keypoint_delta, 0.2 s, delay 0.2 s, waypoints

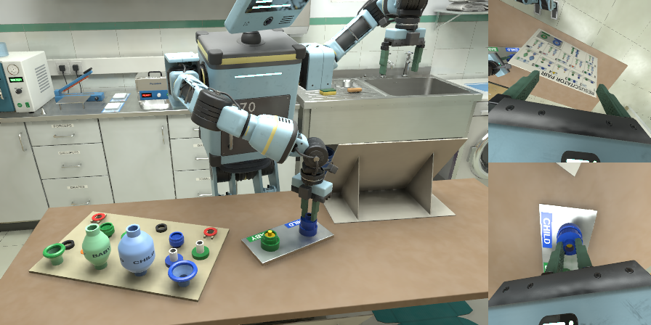R 191 624 923, 0 100 0, 75 0 -66, 22. L 488 236 1161, 0 100 0, 95 0 30, 110. Base. Camera 700, 0 43 90, 100 1 0

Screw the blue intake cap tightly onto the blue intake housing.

R500499500478500485521500513 L500500500500499499500499499 B500500500
